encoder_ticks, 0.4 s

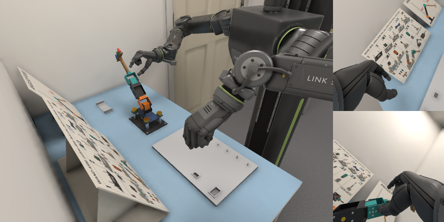R joints 63 69 -83 129 -32 -39 105, 540 -163 208, 76 31 -58, 53 22 82, 29, tips 12 10 104, 13 68 105, 5 37 62, -8 33 55, -18 33 50. L joints 130 82 -123 123 73 -65 44, 473 337 213, 0 0 -100, -100 0 0, 14, tips 13 -21 105, 13 -58 105, 6 -36 62, -8 -34 56, -18 -33 50. Torso joints 631. Base. Camera 634 656 557, -21 -79 -57, -96 29 -4
2761,2835,1108,3514,1682,1603,3243,29,12,10,104,13,68,105,5,37,62,-8,33,55,-18,33,50,3530,2983,647,3445,2877,1309,2552,14,13,-21,105,13,-58,105,6,-36,62,-8,-34,56,-18,-33,50,631,0,0,2048

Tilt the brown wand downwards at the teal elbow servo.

2841,2903,1137,3472,1782,1724,3233,29,13,11,104,13,68,105,5,37,62,-8,33,55,-17,33,49,3530,2983,647,3445,2877,1309,2552,14,12,-21,105,13,-58,106,5,-36,62,-8,-34,55,-17,-33,50,631,0,0,2048
